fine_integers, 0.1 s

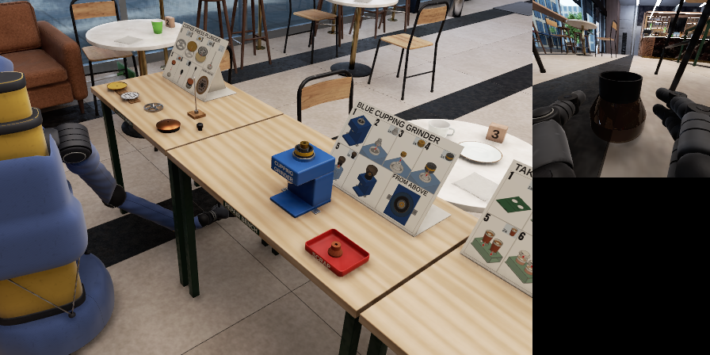R 417 -1039 71, 38 -92 -6, -92 -38 1, 117, tips 0 -72 177, 15 67 178, -15 67 178. Base. Camera -1712 -292 1683, 77 -34 -53, -39 -92 2
41672,-103915,7091,15514,-10265,14482,11718,0,-7228,17745,1517,6739,17846,-1517,6742,17845,0,0,0

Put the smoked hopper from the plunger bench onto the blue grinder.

42499,-105693,6682,15378,-10279,14633,11026,0,-6628,17745,1517,6439,17846,-1517,6442,17845,7,-26,0
